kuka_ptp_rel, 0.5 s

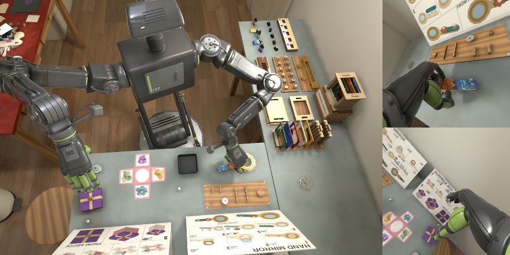R joints 0 123 31 106 112 -74 34, 411 -338 1221, -1 1 -100, 100 -5 -1, 96, tips 15 -12 123, 21 106 124, 4 106 125, -13 107 122, -28 104 102. L joints 66 45 -87 114 32 -83 89, 481 178 819, 0 1 -100, -97 -26 0, 21, tips 17 -22 107, 17 -71 108, 6 -45 63, -10 -43 56, -22 -42 51. Torso joints 390. Base. Camera 711 -146 1940, -40 17 -90, 38 92 1

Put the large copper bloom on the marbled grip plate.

R: PTP_REL {A1 -0.05, A2 0.03, A3 0.02, A4 -0.05, A5 0.02, A6 0.01, A7 -0.03}
L: PTP_REL {A1 0.21, A2 -0.28, A3 -1.77, A4 -0.88, A5 -0.67, A6 1.31, A7 1.01}
L: GRIP(5.8)
